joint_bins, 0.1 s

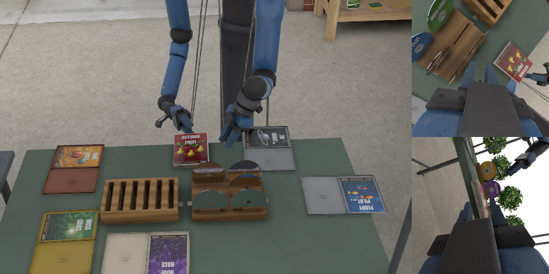R joints -10 -21 74 -61 58 -41, 330 -6 13, 54 84 1, 8 -6 100, 42. L joints 16 12 112 24 -110 -36, 527 252 188, 30 -32 -90, -54 -83 11, 27. Torso joints 703. Base. Camera 1757 843 1303, -68 -37 -63, -46 89 -2

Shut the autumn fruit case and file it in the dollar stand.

130 129 126 128 131 124 114 128 128 128 128 128 128 72 128 128 128 128
